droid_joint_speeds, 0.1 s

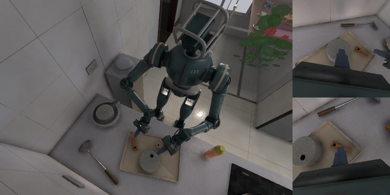R joints 53 29 -75 101 -163 86 83, 545 -129 112, 64 -17 -75, -27 -96 0, 0. L joints 30 18 -30 100 -150 65 3, 584 73 174, 66 -43 -62, -54 -84 1, 0. Torso joints 441. Base. Camera 758 80 1101, -46 -26 -85, -48 88 0

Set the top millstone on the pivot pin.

[0.55, -0.59, -0.60, -0.64, 0.47, 0.02, 0.53, 1.00, 0.61, -0.21, -0.10, -1.17, 0.15, -0.03, -0.37, 1.00, -0.006, 0.000, 0.000, 0.00]
